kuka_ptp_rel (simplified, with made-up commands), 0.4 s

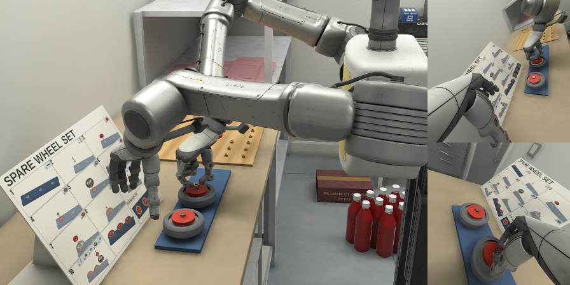R joints 112 29 -105 112 -122 44 -91, 490 95 70, 0 0 -100, 79 61 0, 7, tips 17 34 122, 18 67 124, 7 47 80, -11 43 71. L joints 57 112 -51 120 124 -51 -23, 501 444 231, 0 0 -100, -71 70 0, 104, tips 9 10 133, 25 -112 135, 6 -113 135, -11 -113 131. Torso joints 653. Base. Camera 186 1227 708, 20 -89 -41, -98 -20 -4

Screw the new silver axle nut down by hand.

R: PTP_REL {A1 -0.22, A2 -1.60, A3 1.39, A4 0.10, A5 0.36, A6 6.66, A7 7.05}
R: GRIP(0.0)
R: SET_thumb({thumb_x 1.4, thumb_y 6.8, thumb_z 0.1})
R: SET_index({index_x 1.2, index_y -4.6, index_z -0.2})
